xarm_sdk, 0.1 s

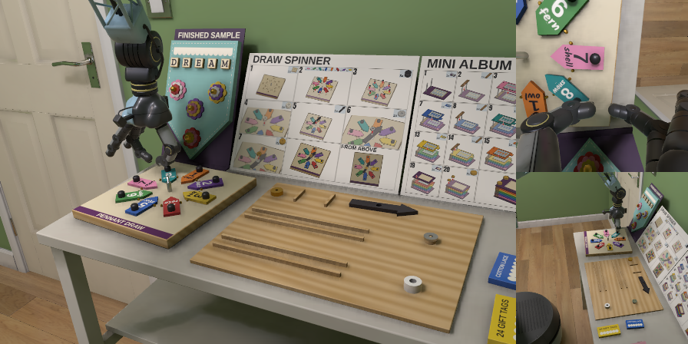R 811 95 46, 2 7 -100, 22 97 7, 19, tips 0 -22 158, 30 123 158, 0 20 160, -30 123 158. Camera -135 -589 495, 84 36 -40, 36 -93 -8
arm.set_servo_cartesian([810.8, 94.6, 46.4, 176.1, 0.3, 167.5])
arm.set_gripper_position(105)
arm.move_thumb(0.0, -22.0, 158.2)
arm.move_index(30.3, 123.1, 158.4)
arm.move_middle(0.0, 20.1, 160.4)
arm.move_ring(-30.3, 123.3, 158.3)

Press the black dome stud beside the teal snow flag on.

arm.set_servo_cartesian([810.6, 93.7, 34.2, 176.0, 0.4, 167.6])
arm.set_gripper_position(108)
arm.move_thumb(0.0, -22.5, 158.4)
arm.move_index(30.3, 123.7, 157.8)
arm.move_middle(0.0, 19.6, 160.4)
arm.move_ring(-30.3, 124.5, 157.0)
